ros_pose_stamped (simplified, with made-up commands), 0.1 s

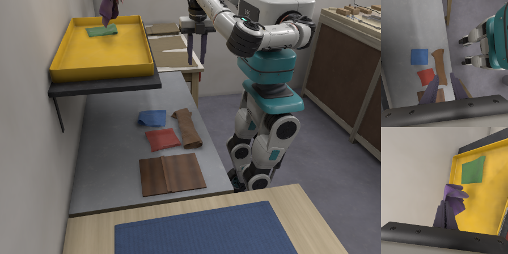R 663 -78 563, 82 -2 -57, -57 2 -82, 2. L 380 93 314, 0 -7 -100, -100 2 0, 36. Base. Camera 657 1172 756, -19 -80 -56, -97 22 1
right_pose: {position: {x: 0.6629, y: -0.0785, z: 0.5631}, orientation: {x: -0.618, y: 0.634, z: -0.333, w: 0.326}}
right_gripper: {position: 0.0023}
left_pose: {position: {x: 0.3800, y: 0.0934, z: 0.3136}, orientation: {x: 0.699, y: -0.714, z: 0.022, w: 0.025}}
left_gripper: {position: 0.0363}
base: {forward: 0.0000, left: 0.0000, turn_left: 0.000}

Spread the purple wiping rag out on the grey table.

right_pose: {position: {x: 0.6932, y: -0.0749, z: 0.5577}, orientation: {x: -0.613, y: 0.627, z: -0.343, w: 0.338}}
right_gripper: {position: 0.0000}
left_pose: {position: {x: 0.3800, y: 0.0935, z: 0.3138}, orientation: {x: 0.699, y: -0.714, z: 0.022, w: 0.025}}
